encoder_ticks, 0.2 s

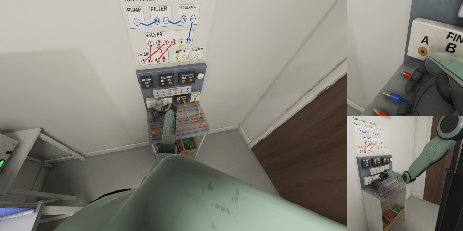R joints 68 34 53 39 -63 -24, 476 -561 804, 33 32 -89, 70 -72 0, 10, tips 22 36 129, 24 77 130, 8 53 90, -14 48 79. Torso joints 652. Base. Head -65 52. Camera 62 -69 1625, 26 -56 -79, -91 -42 0
2824,2439,2654,2495,1327,1779,10,22,36,129,24,77,130,8,53,90,-14,48,79,652,0,0,2048,1303,2639

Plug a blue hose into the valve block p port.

2816,2433,2651,2494,1341,1782,11,23,35,129,24,77,130,8,53,90,-14,49,79,652,0,0,2048,1304,2639
